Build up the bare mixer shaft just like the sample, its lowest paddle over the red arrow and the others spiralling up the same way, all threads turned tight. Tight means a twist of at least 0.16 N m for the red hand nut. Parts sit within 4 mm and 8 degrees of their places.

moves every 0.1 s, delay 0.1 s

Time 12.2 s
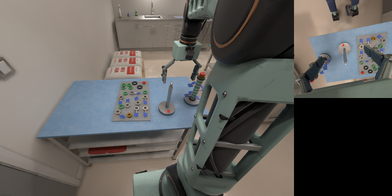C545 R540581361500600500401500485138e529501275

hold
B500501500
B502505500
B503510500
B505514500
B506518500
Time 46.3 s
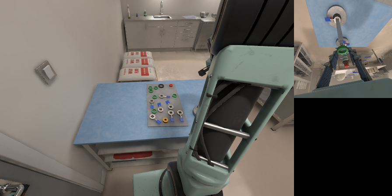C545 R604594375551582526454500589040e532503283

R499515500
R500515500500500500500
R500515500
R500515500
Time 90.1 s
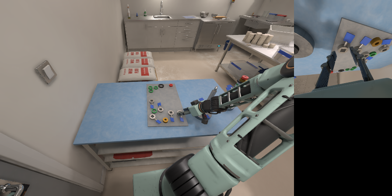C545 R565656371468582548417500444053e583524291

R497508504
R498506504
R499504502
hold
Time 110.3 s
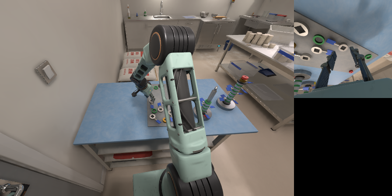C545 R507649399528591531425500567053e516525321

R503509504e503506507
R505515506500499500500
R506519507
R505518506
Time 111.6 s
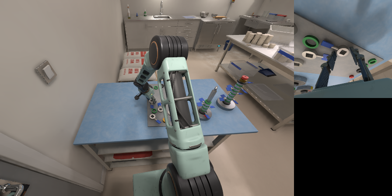C545 R510660404528591531425500566051e516532327

hold
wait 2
R500499500
R500493500500500500490
R501485500
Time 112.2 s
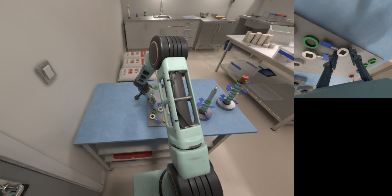C545 R510660404528591531425500566041e516532327

R504471499
R510461497
R519459494500499500500
R529460491500498500500
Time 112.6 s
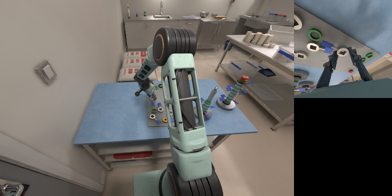C545 R512649403528591532425500566041e519526322

R533462490499498500500
R535462490499498499500
R535463489500498499500
R537465489500498500500
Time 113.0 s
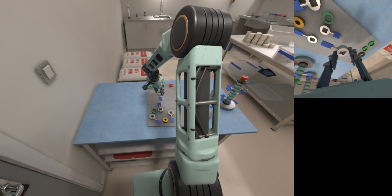C545 R526632399527591532423500563041e528515310

R538468489499498500500
R540470489
R541472487500498499500
R543473487
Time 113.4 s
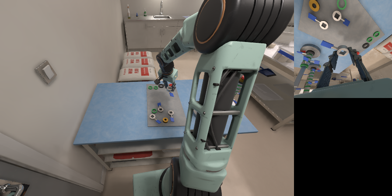C545 R542618394526591533421500561041e535508297

R543476487500498500500
R545478487499498500500
R546479486
R545479486500498499500
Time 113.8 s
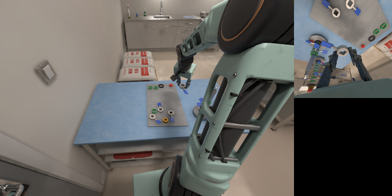C545 R562607388524591534419500558041e539504286

R545478486
R545478487500498500500
R546478487500498500500
R545479486500498499500
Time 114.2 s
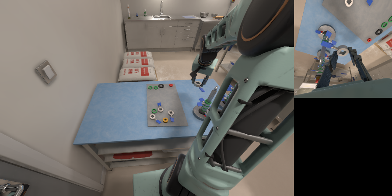C545 R581597382523591535417500556041e541503279

R542479486500498499500
R539481488
R529487491499499500500
R518492495e508501498
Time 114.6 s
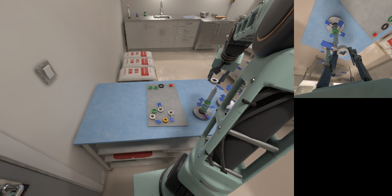C545 R599589377522591536415500553041e544503277

R508496498
hold
hold
hold
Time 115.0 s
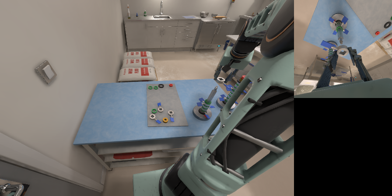C545 R604586375522591535415500553041e546503277

R500504499
R500509499
R500513500
R500514500
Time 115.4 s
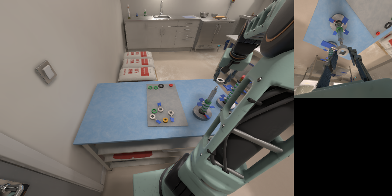C545 R604588375522591535415500553041e546503277

R500514500
R499513500
R499513499
R499514499
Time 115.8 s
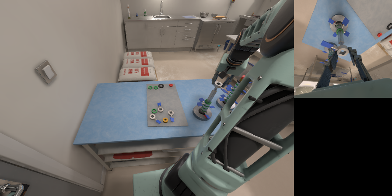C545 R604595375522591535415500553041e547504278

R500514500501499500500
R500514500
R500514499500500500500
R499516499
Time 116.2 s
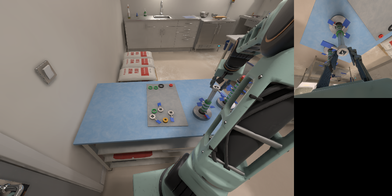C545 R604600375522591536415500552041e549504279

R499522500
R500529500
R500537500
R500538500
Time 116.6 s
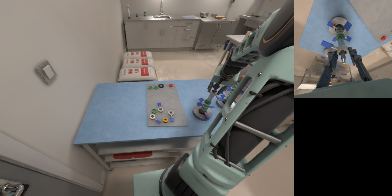C545 R604611375522591536415500552041e551505283

R500530500
R500520500
R499514500
R499510500
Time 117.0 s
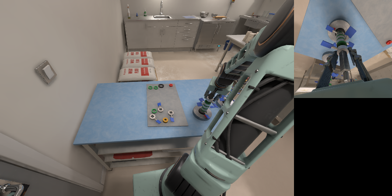C545 R605625375522591536415500552041e556508288

R500505500
hold
hold
R500501500500500500513
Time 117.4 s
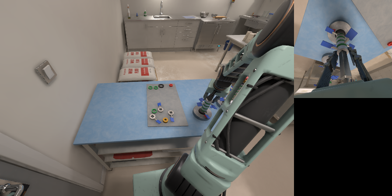C545 R604627375522591536415500552041e556509290

hold
hold
hold
R499496498
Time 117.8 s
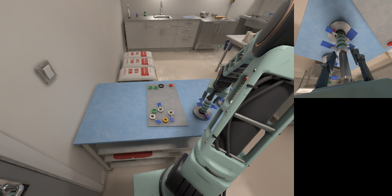C545 R604628375522591536415500552054e556509290

R498490496
R495481493
R491471489
R484473488501501500500
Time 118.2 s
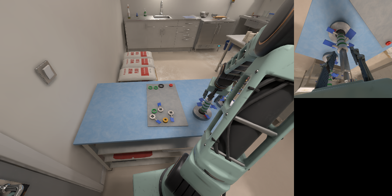C545 R603622373522591536415500552054e554507286

R476485491501502500500
R467500497501503500500
R458511501501504499500
R453517502502505499500
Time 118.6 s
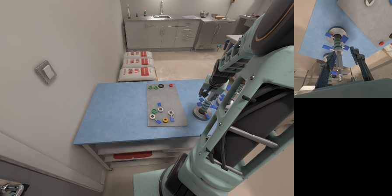C545 R593616369523590537416500555054e545503279

R452519503502505499500
R452519503502505499500
R451520503502506499500e486502512
R451520502502506499500e486503515
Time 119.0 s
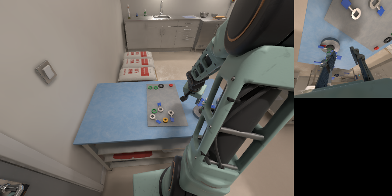C545 R573624370529588537420500561054e537503282

R452520502502505499500e484504518
R452519503502505499500e482506521
R452520503502506498500e481509523
R452520503502506498500
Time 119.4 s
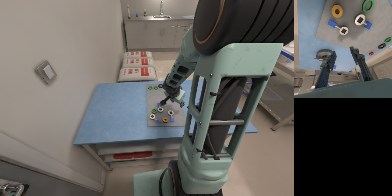C545 R549634372535586538426500568054e530505289

R451520503502505499500
R452519503502505499500
R452519503501505499500
R453519502501505499500
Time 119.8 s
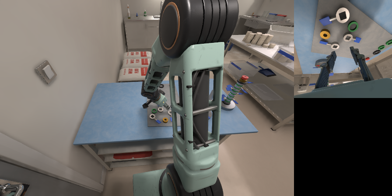C545 R528642373541584537432500574054e520510300

R456518502502505499500
R463515502502504499500
R476510501501502499500
R487505501
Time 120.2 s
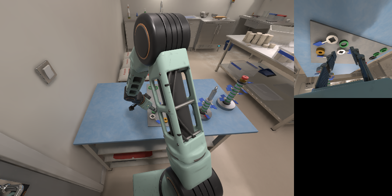C545 R510649374545582536437500578054e508518309

hold
hold
hold
hold
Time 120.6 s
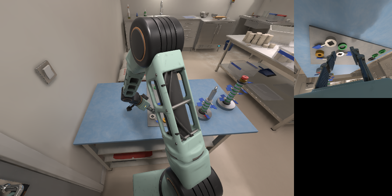C545 R508650374545582536438500578054e506520310

R502504502
R505508504
R509514506
R510517507
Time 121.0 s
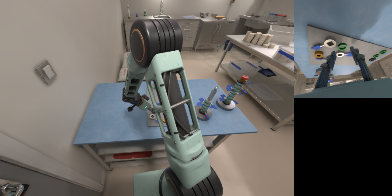C545 R509652375545582536438500578054e505521311

R509516506
R507512505500501500500
R505508504
R503506503
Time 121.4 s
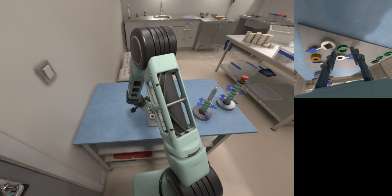C545 R513659378545582535438500579054e504525316

R502504501
hold
hold
R500499500500500500479
hold
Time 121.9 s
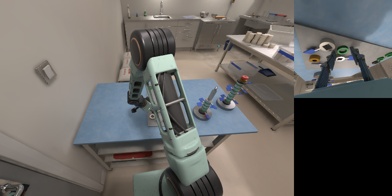C545 R514660378545582536438500579054e504526317

hold
hold
hold
hold
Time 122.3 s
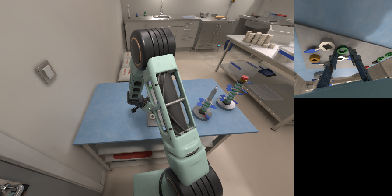C545 R514660378545582535438500579040e504526317

R500499500
R500493500500500500490
R500484500
R501470500
R504458500
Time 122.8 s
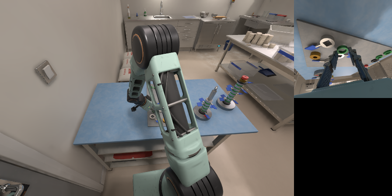C545 R514655378545582536438500579040e505524315

R512452500500503500500e525475475
R521453499500505500500
R529456500499507500500
R535460499499509499500
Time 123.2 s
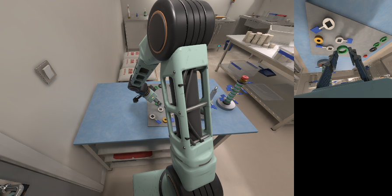C545 R519637378546582534441499581040e515513304

R539464499500510499500
R541466499500510499500
R543468499500510499500
R545470499500510500500
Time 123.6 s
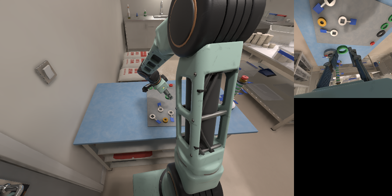C545 R538619377551582526454500589040e523507295

R545474499500509500500
R547476498500509499500
R549477498500510499500
R550478498500510499500
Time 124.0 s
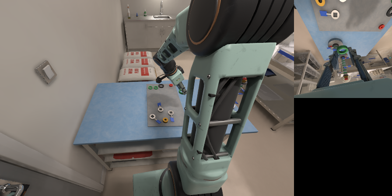C545 R555609377553582519466500594040e528505289

R549480499500509499500
R550480499500509499500
R550480498500509500500
R549481498500509500500
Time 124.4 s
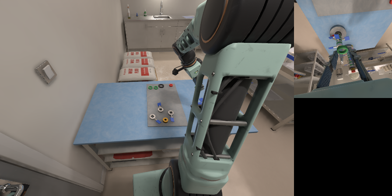C545 R580598376556582510481501598040e532505289

R548481498500509499500
R543482499501508499500
R532486499501506499500
R521491499500504499500
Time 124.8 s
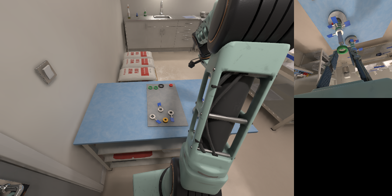C545 R600590375556582503494500600040e537506292

R509496500
hold
hold
R500500500
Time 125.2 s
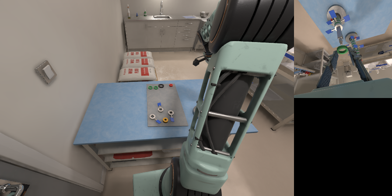C545 R603589375557582502496501600040e538507294

R500501500
R500505500
R500509500
R501512500
R500514500
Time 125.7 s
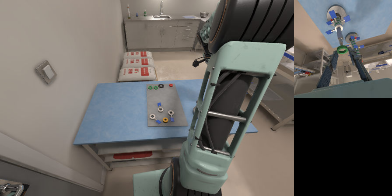C545 R603591375557582501496501600040e538507294

R500514500
R500513500
R500514500
R500515500
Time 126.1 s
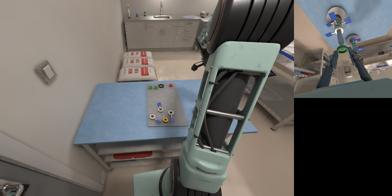C545 R603597375557582502497501600040e538508296

R500514500501500500500
R500514499e504501503
R500518500
R501523500
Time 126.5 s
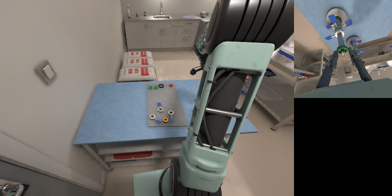C545 R603603375557582502497500600040e539509298

R499531500
R499534500
R500529500
R501521500
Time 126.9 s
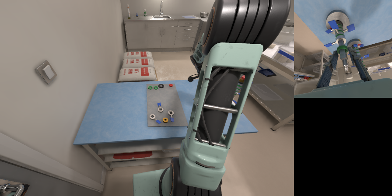C545 R604616375557582502497500600040e540512304

R500513500
R499510500
hold
R500501500
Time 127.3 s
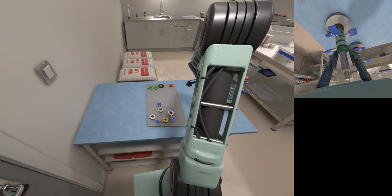C545 R604623375557582502497500600040e540514307

hold
hold
R500500500500500500513
hold
hold
